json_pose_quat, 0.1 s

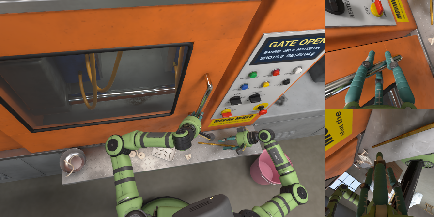R 482 -226 96, 5 68 -73, -6 -73 -68, 46. L 516 -32 339, 72 -41 -56, -67 -20 -72, 29. Camera 35 205 1332, 46 -7 -89, 2 -100 9
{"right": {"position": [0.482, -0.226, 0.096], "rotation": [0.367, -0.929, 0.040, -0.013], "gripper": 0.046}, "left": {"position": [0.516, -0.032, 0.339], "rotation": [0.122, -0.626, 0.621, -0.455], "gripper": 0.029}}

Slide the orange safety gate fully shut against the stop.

{"right": {"position": [0.482, -0.225, 0.097]}, "left": {"position": [0.521, -0.066, 0.339], "rotation": [0.119, -0.617, 0.629, -0.457], "gripper": 0.020}}
